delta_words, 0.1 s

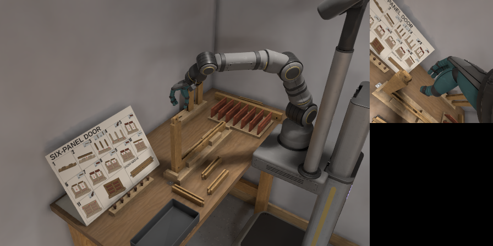R -22 635 1061, 1 100 -2, -83 2 55, 34, tips 13 15 104, 18 63 105, 3 62 105. Base. Camera 979, 0 56 83, 100 0 0

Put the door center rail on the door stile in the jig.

R right 11 up 12 away 69 tipaway 0 close 1t500501500i500499500m500500500 B500500500
